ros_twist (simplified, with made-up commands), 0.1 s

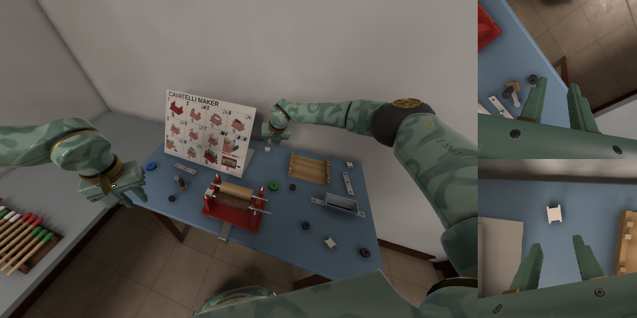R 643 -261 97, 30 -6 -95, -25 -97 -2, 40. L 403 220 188, 1 -2 -100, -23 97 -2, 28. Base. Camera 146 -15 585, 66 -13 -74, -19 -98 0

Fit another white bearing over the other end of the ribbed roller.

right_twist: {linear: {x: 0.076, y: -0.012, z: -0.093}, angular: {x: 0.01, y: -0.06, z: -0.16}}
right_gripper: {position: 0.040}
left_twist: {linear: {x: -0.023, y: 0.109, z: 0.024}, angular: {x: 0.02, y: 0.02, z: 0.18}}
left_gripper: {position: 0.028}
cmd_vel: {linear: {x: 0.000, y: 0.000}, angular: {z: 0.00}}
